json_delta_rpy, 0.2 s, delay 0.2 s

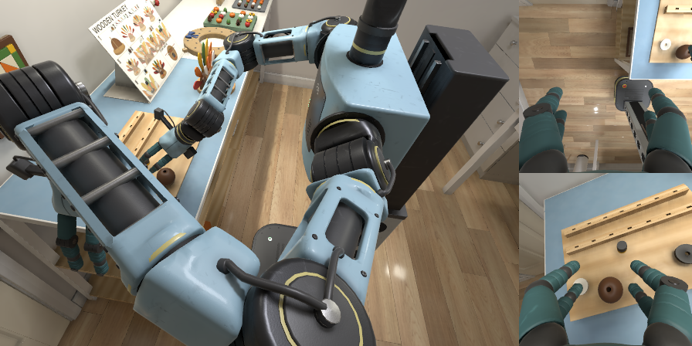R 505 33 889, 66 -3 -75, -25 -95 -19, 68, tips 19 -42 131, 19 42 131, -19 42 131, -19 -42 131. L 420 344 1073, 0 0 -100, 0 -100 0, 112, tips 19 66 131, 19 -66 131, -19 -66 131, -19 66 131. Base. Camera 193 534 1468, 4 -66 -75, -99 -15 8

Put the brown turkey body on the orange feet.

{"right": {"position": {"x": -1.2, "y": 1.3, "z": -22.7}}}
